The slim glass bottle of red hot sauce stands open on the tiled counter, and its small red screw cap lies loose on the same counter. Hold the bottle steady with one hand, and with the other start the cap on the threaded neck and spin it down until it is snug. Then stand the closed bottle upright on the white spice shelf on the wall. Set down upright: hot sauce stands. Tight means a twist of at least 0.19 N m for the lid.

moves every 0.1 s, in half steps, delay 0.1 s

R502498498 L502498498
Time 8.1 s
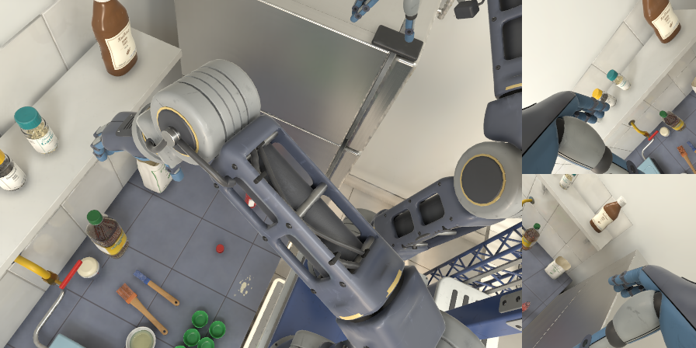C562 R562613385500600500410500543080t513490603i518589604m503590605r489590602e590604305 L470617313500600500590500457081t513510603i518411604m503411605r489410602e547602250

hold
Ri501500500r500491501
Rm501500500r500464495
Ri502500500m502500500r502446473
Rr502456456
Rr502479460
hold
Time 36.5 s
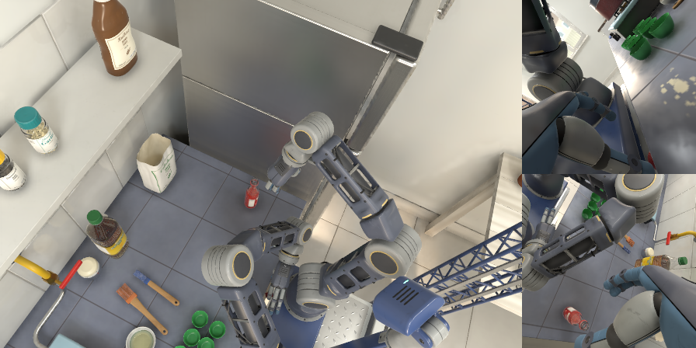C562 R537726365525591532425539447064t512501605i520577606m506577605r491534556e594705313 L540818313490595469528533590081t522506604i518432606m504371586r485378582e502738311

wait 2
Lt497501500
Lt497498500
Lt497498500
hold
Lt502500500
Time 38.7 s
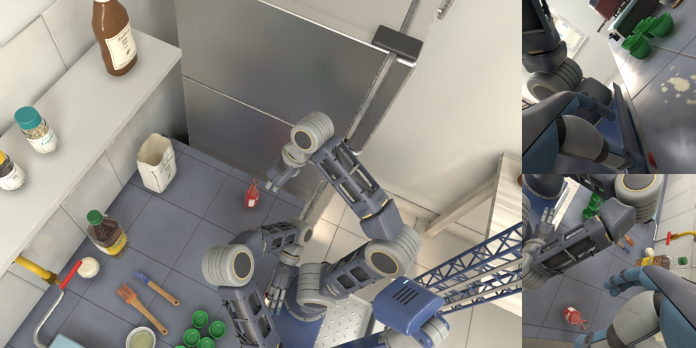C562 R537726365525591532425539447064t512501605i520577606m506577605r491534556e594705313 L540818313490595469528532590079t516494607i518432606m504371586r485378582e502737310

Lt500498500
Lt500500499
Lt500501500
L502500500t500502500
L502504500t500502500
L502508498
L502508498
L502508498
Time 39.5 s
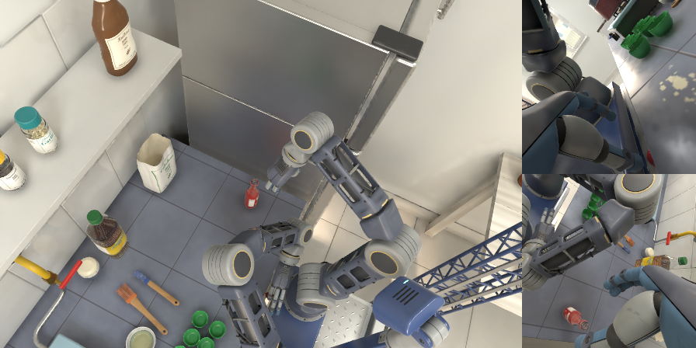C562 R537726365525591532425539447064t512501605i520577606m506577605r491534556e594705313 L540819313490595469528533590079t515494607i518432606m504371586r485378582e502738311

L502510498
L502510498
L502510498
L504510498
L504510498
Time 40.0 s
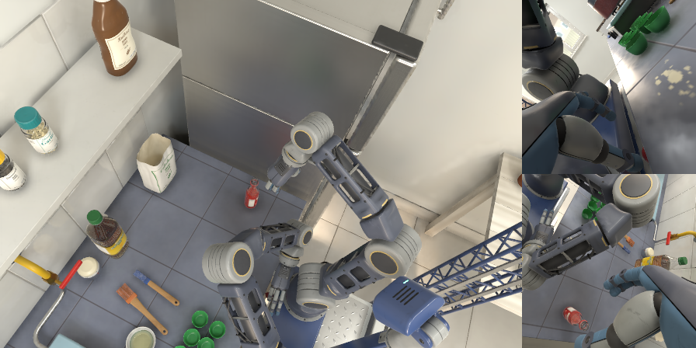C562 R537726365525591532425539447064t512501605i520577606m506577605r491534556e594705313 L541822313490595469528532590080t515494607i518432606m504371586r485378582e502740313

L502508498
L502508498
L502508498
L502506498
hold
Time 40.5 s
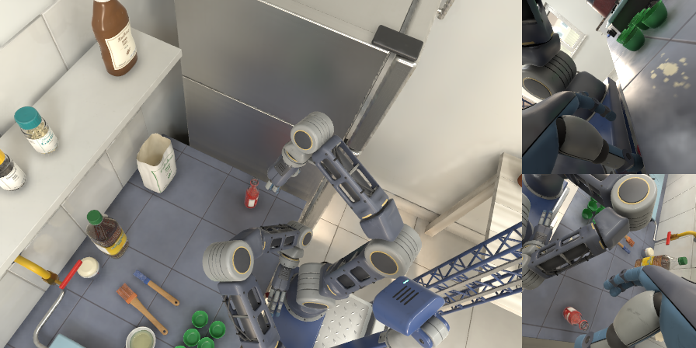C562 R537726365525591532425539447064t512501605i520577606m506577605r491534556e594705313 L541825313490595469528533590080t515494607i518432606m504371586r485378582e502742314

hold
hold
Lt504504499
Lt504505499
Lt504491501
Lt504483502
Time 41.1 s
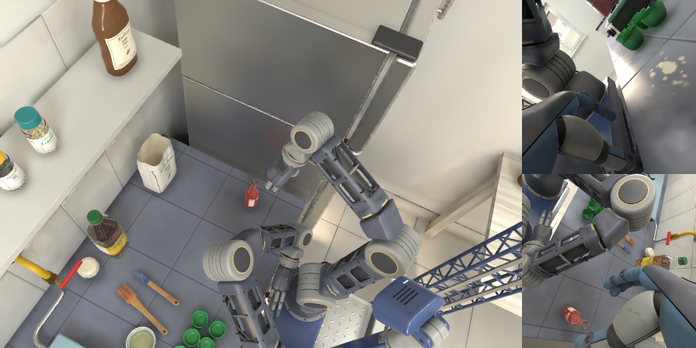C562 R537726365525591532425539447064t512501605i520577606m506577605r491534556e594705313 L541825313490595469528533590081t519497606i518432606m504371586r485378582e502742315

hold
Lt501489500
Lt500494500
hold
hold
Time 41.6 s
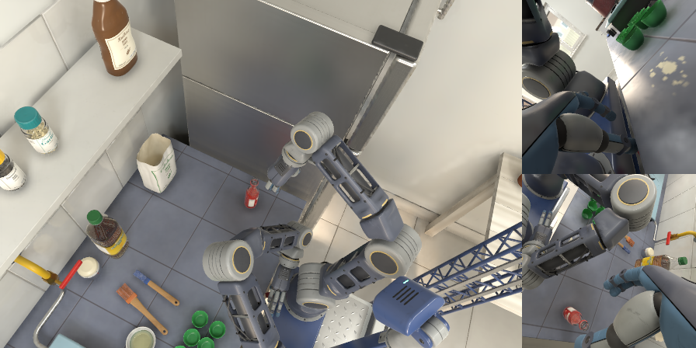C562 R537726365525591532425539447064t512501605i520577606m506577605r491534556e594705313 L541825313490595469528532590065t521479608i518432606m504371586r485378582e502742315

Lt500497500
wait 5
Lt503503500
Lt501503500
Lt499505500
Lt497505500
Lt498506500
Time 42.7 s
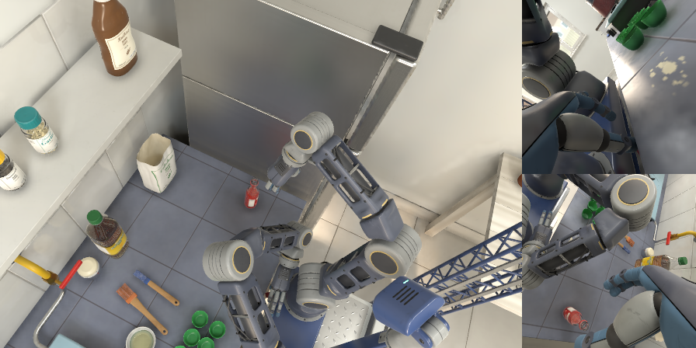C562 R537726365525591532425539447064t512501605i520577606m506577605r491534556e594705313 L541825313490595469528532590065t522479608i518432606m504371586r485378582e502742315

Lt499507500
Lt499506500
hold
hold
L500502500t500501500
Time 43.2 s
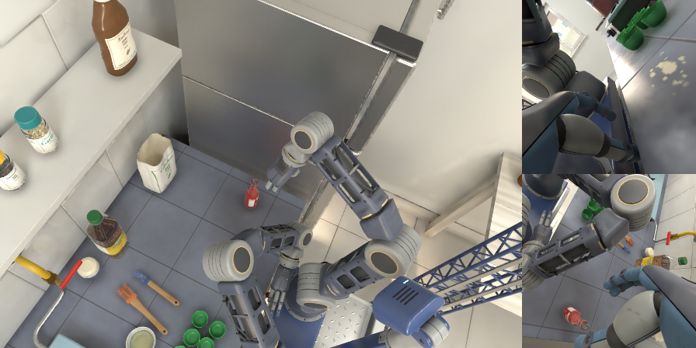C562 R537726365525591532425539447064t512501605i520577606m506577605r491534556e594705313 L541825313490595469528532590073t520487608i518432606m504371586r485378582e502742315

L500506500
L502508498
L502510498
L502510498
L500510498
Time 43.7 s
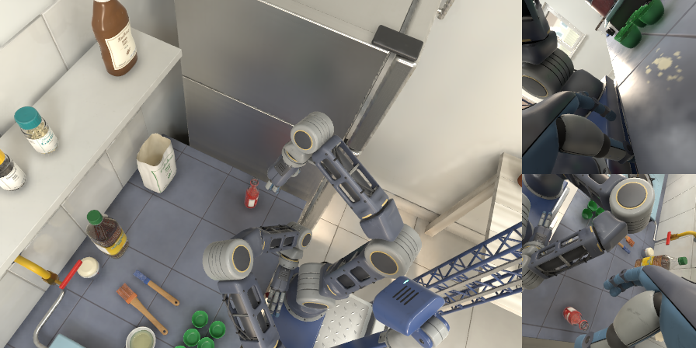C562 R537726365525591532425539447064t512501605i520577606m506577605r491534556e594705313 L541828313490595469528533590073t520488608i518432606m504371586r485378582e502744316

L500510500
L502510500
L502510498
L502510498
L500510498
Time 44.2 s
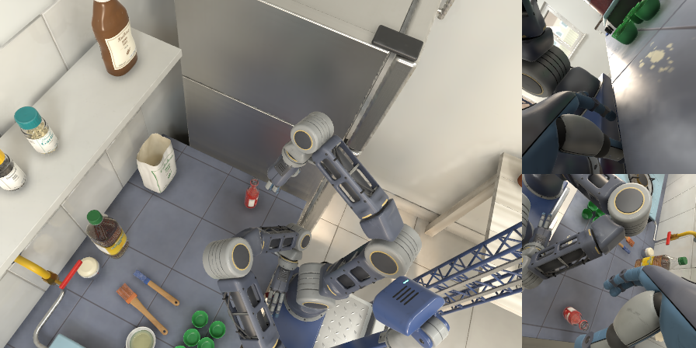C562 R537726365525591532425539447064t512501605i520577606m506577605r491534556e594705313 L541831313490595469528533590073t520488608i518432606m504371586r485378582e502746317

L500510500
L502510500
L502512498
L500512498
L500510498
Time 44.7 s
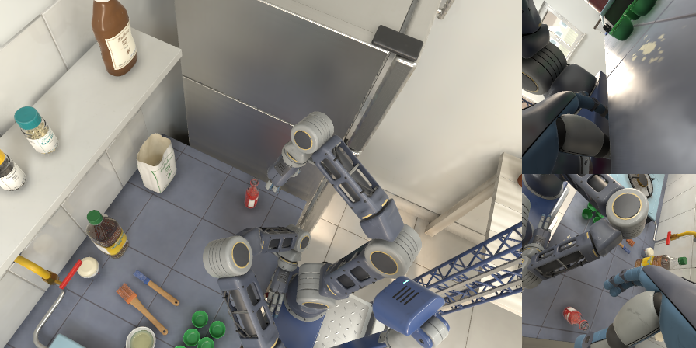C562 R537726365525591532425539447064t512501605i520577606m506577605r491534556e594705313 L541834313490595469528533590073t520488608i518432606m504371586r485378582e502748319

L502508500
L502510500
L502508498
hold
hold
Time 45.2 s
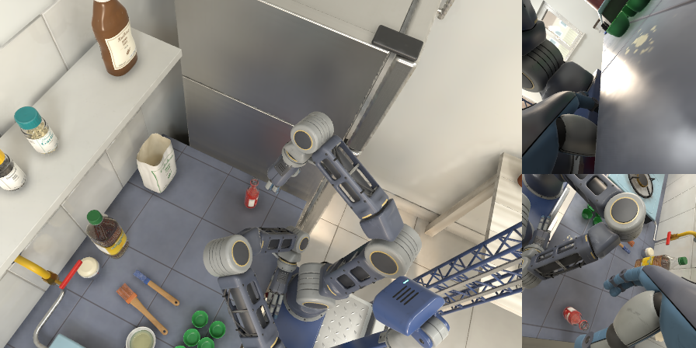C562 R537726365525591532425539447064t512501605i520577606m506577605r491534556e594705313 L541837313490595469528533590073t520488608i518432606m504371586r485378582e502750320

hold
Lt503503499i500506500
Lt501504499i501504501
Lt499498500i501504501
Lt499482500i501504501
Lt500481499
Lt501481498i500504501
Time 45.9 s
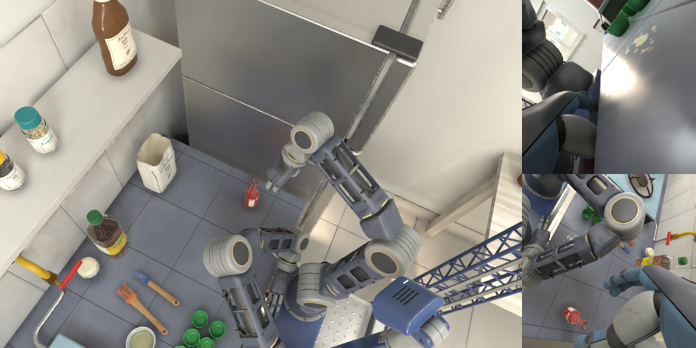C562 R537726365525591532425539447064t512501605i520577606m506577605r491534556e594705313 L541837313490595469528532590064t520481608i519438607m504371586r485378582e502750320

Lt501488498i500504501
Li500505500
Li499507499
Lt500498499i499508498
Lt500498499i499507499
